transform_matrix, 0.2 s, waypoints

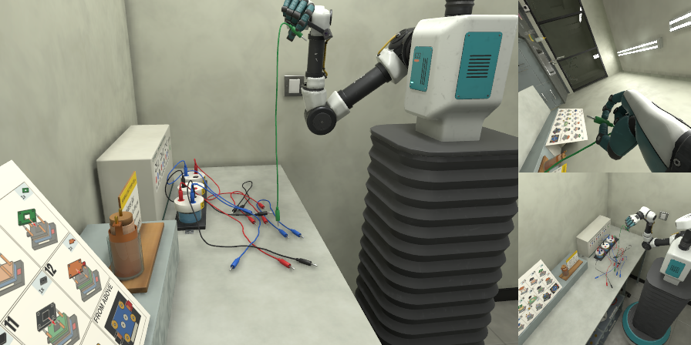R 408 -9 538, 47 67 -57, -20 71 67, 0, tips 18 35 106, 22 55 107, 6 45 62, -11 43 56, -23 41 51. Base. Camera 614 943 512, -12 -94 -33, -99 13 0
matrix: -0.856 -0.205 0.475 0.408 0.203 0.712 0.673 -0.009 -0.476 0.672 -0.568 0.538; gripper: 0.000; thumb: 0.018 0.035 0.106; index: 0.022 0.055 0.107; middle: 0.006 0.045 0.062; ring: -0.011 0.043 0.056; little: -0.023 0.041 0.051
base: 0.000 0.000 0.000

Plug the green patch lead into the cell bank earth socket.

matrix: -0.856 -0.204 0.475 0.407 0.203 0.712 0.672 -0.010 -0.476 0.671 -0.568 0.538; thumb: 0.020 0.045 0.101; index: 0.021 0.045 0.100; ring: -0.011 0.043 0.055; little: -0.022 0.041 0.051
base: 0.001 -0.024 0.000
